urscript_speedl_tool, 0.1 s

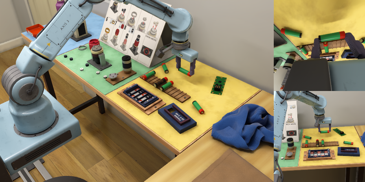R 132 640 1011, 0 100 1, 64 0 -77, 61. Camera 1549, -4 60 80, 100 6 0

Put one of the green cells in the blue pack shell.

speedl(in_tool([-0.146, -0.060, -0.015, 0.00, 0.01, -1.10]), a=5)
rq_move(74)
